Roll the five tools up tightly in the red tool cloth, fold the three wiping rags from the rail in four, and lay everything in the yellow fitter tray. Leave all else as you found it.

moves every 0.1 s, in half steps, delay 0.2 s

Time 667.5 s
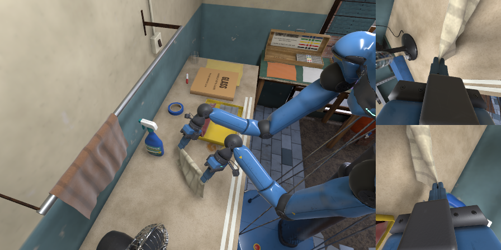C548 R490716400448579466434438457002e597692410 L518718355448579466566562543003e596700317

R530524519 L530524519
R530528519 L533528520
R531530521 L533530520
R533532520 L533532522
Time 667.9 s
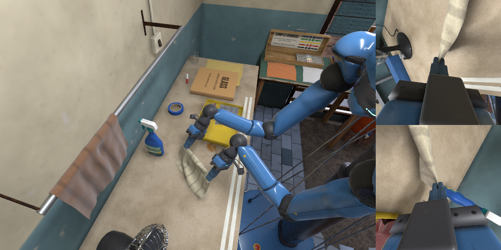C548 R497721404448579466434438456002e604696410 L524724359448579466566562543003e599701317

R535534522 L533534522
R533536522 L533534520
R531536521 L531534521
R529534517 L528532520
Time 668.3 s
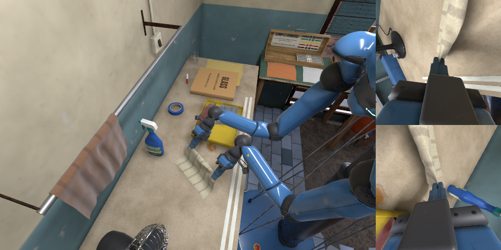C548 R505729409448579466434438457002e611698411 L532731364448579466566562543003e601701316

R525530517 L527530516
R522530516 L526528514
R522530514 L524528515
R522530514 L522526516
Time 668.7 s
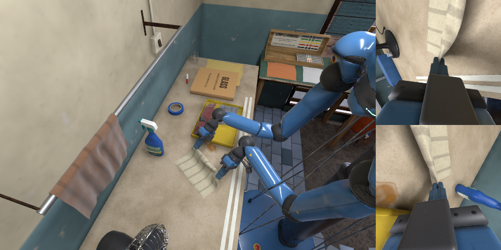C548 R510736413448579466435438456002e617700411 L538738368448579466566562543003e602701316

R521528512 L522526516
R521528512 L520526514
R519528512 L519524512
R514524510 L517522511
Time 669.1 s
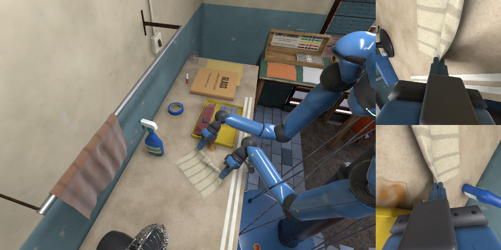C548 R515743416448579466434438457002e621701410 L543744372448579466566562543003e603701317

R513520508 L513518508
R510514505 L511512507
R505508502 L506508504
hold
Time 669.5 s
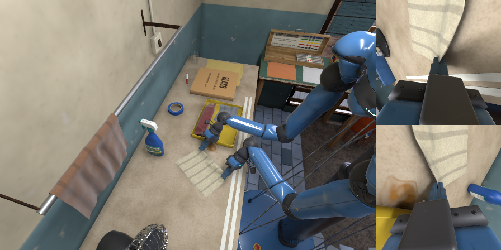C548 R518747418448579466434438457002e623701410 L546749373448579466566562543003e604701318

R501500502
hold
hold
R500498500500500500510 L502498499501500502510
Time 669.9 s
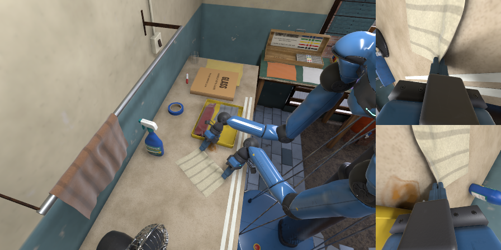C548 R518748418448579466434438457002e623701410 L546749374449579466566562543003e604701318

R500498500500500500517 L503498501501500502516
hold
R502498499499500498526 L503498501500498500525
R503498501 L503496501
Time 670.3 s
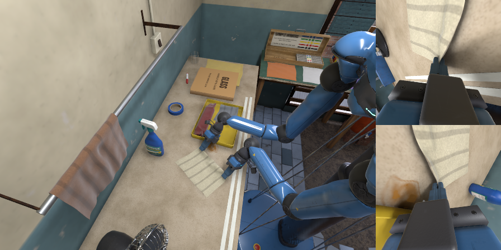C548 R518748418448579466434438457002e623701410 L546749374448578467566562543008e604701318

R503496501500500500516 L503496503500500500508
R505492502502500499500 L506492504501502497500
R508486504503502497500 L510486505502502495503
R510480505504502492500 L515482507504502494500
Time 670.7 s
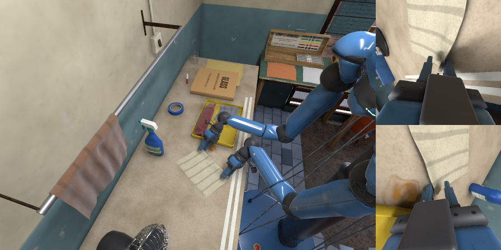C548 R519747418449579467434439456030e624701410 L547748375448579467566561544031e604701319

R513476506506502492505 L516478509506502492500
R513476506506504492500 L511478509506504492500
R511480502505506490500 L508480506505504490503
R510484499503506490500 L503482501505506490500
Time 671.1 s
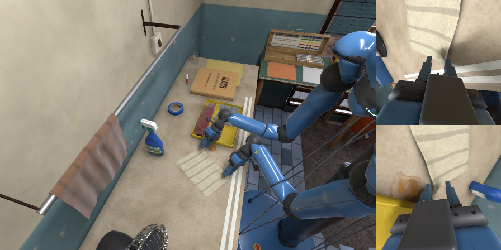C548 R521742420453583471429445456035e624701410 L550743376452583471570556544034e604701318

R507486495503508490500 L495484498505508490500
R506488494502512489500 L489486493503512490500
R503488490502516489503 L485486493503516490500
R504488488502520489500 L482486491505520490500
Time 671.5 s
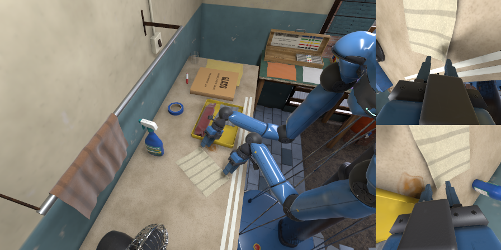C548 R523739419458587476422451460036e623701409 L549740376457587477577549541037e604701316

R504488486502522489504 L477484489505522490503
R504490486502524489500 L473486488504526488500
R501490485502526487505 L471488489504528488504
R501490485502528487500 L469488490502528489500
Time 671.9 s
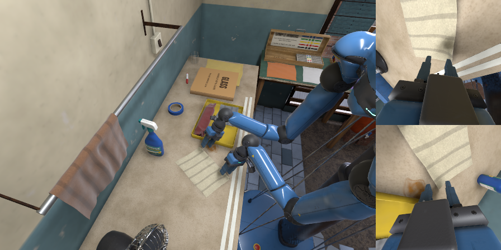C548 R524736416462591484413459473039e622701408 L544737374462592487587540528037e603702313

R503492484502530487500 L467488490502528489500
R503494484500530487500 L467488490503530490500
R502492482500528489500 L467490490503530490500
R502494482502528489500 L468492492502530489500
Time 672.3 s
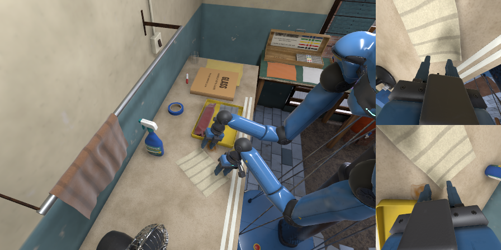C548 R524735413469595493405469494041e619701407 L537734372469595497595531508041e601702312

R503496484500528487503 L469494496502528489503
R503498484498526488500 L472496499501526491500
R504498486499526490500 L473496501499526492500
R506500485499526492500 L473498503499526492500
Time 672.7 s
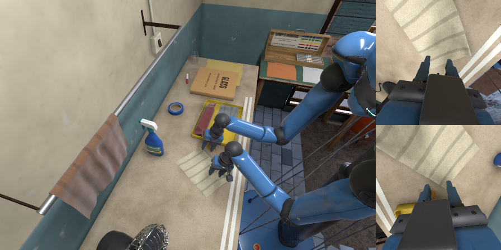C548 R525734409477597499404477514041e615700405 L530733371477597505596523488041e597701314

R506502485499526492500 L472502505497526492500
R507504485497526491500 L470506506497528492500
R507506483495528491500 L468508507497530492500
R507510483494530494500 L465510508497530492500
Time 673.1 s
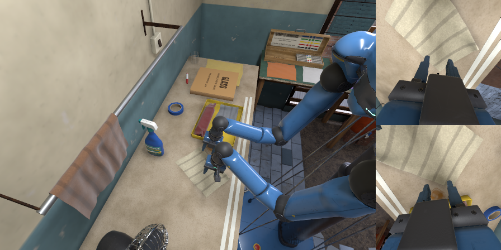C548 R526734406484599502407484534044e612699404 L524733372485599507593517467044e591699317

R507512483494530494500 L465510508495530493500
R509512482494530494500 L465512508495532493500
R509510484492530494500 L465514510495530493500
R509512484492528494500 L467514509495528493500
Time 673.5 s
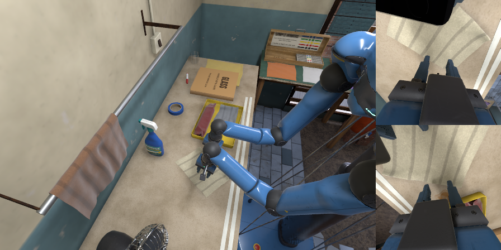C548 R528737402489599500417490555044e612699403 L516736374493599507583510445044e582696322

R507514485494526496500 L468514507495528493500
R506512485495524498500 L471512508496526495500
R506510487495522498500 L473512507497522497500
R507510489495520498500 L479510505497518497500
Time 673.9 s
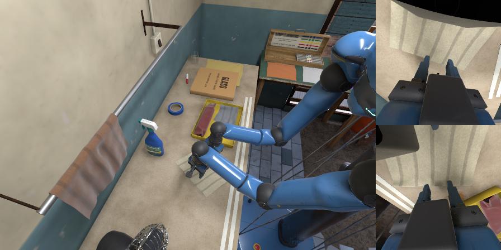C548 R529739398492600497430496572044e612699403 L509739375499600504570504429044e574691326

R506508492495516498500 L482508504499516496500
R504506494495510498500 L487504505499512498500
R502504495497506499500 L492502503498506501500
L496502501500502500500
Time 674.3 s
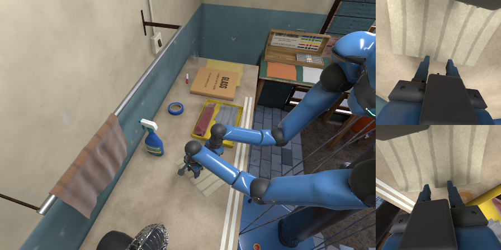C548 R530741397493600495440500580044e613699403 L505741377502600503561501420044e569687329

hold
L500498500500500500500
L502498499
L502500499
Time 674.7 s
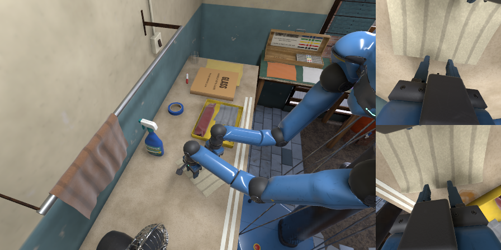C548 R531742396493600494441501580044e613699403 L504742377502600503560501420044e568687330

R501504502 L502506499
R501512502 L500512500
R502520499 L501520502
R502526499 L501526502
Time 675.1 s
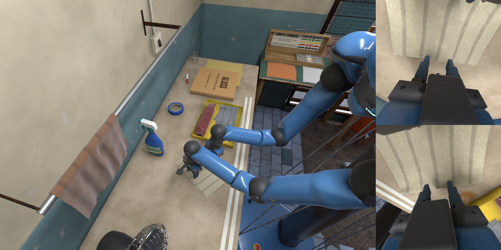C548 R531743396493600494440501580044e613699403 L504743377502600502560500420044e568687329

R501528502 L502528499
R501526502 L500526500
R501522502 L501522502498502501500
R500514500501500502500 L503514501
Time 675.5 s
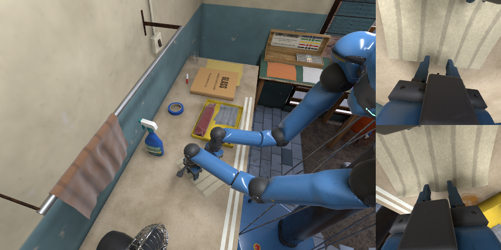C548 R531749397494600494441501580044e614699403 L504749377502600502560500420044e568687330

R502506499 L502506499500500500500
hold
L500500500
R500500500
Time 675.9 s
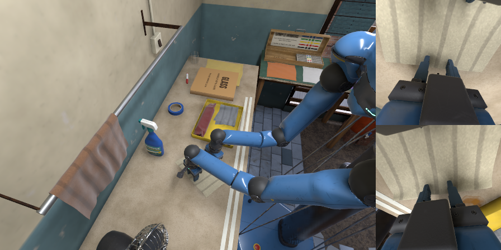C548 R531751397493600495441500580044e615700403 L505751377502600502559500419044e568687330

hold
R500502500 L500502500
R500504500 L500504500
R500504500 L500504500
R500504500 L500504500
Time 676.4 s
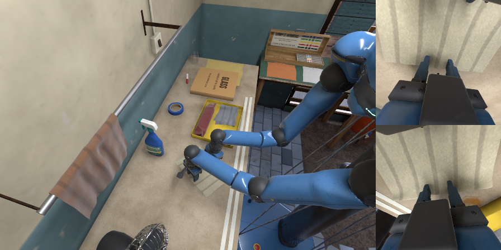C548 R531752397493600495441500580044e615700403 L505752377502600502559500419044e568687330

R500504500 L502504499
R500504500500500500495 L502502499500500500495
R500506500 L500504500
hold
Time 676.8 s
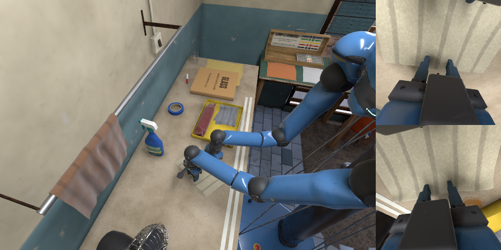C548 R531752397493600495441500580044e615700403 L505752377502600502559500419044e568687330

hold
L500506500
hold
R500506500500500500495 L500506500499500498495
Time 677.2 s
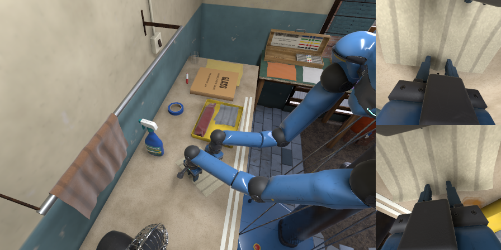C548 R531752397493600495441500580039e615700403 L505752377502600502559500419039e568687330

hold
R500506500500500500494 L499506498500500500495
hold
hold
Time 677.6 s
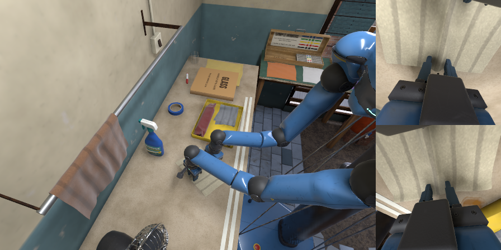C548 R531752397493600495441500580029e615700403 L504752377502600502559500419029e568687330

hold
R500506500500500500495 L502506499499500498495
hold
R500506500499500498495 L500506500500500500495
hold
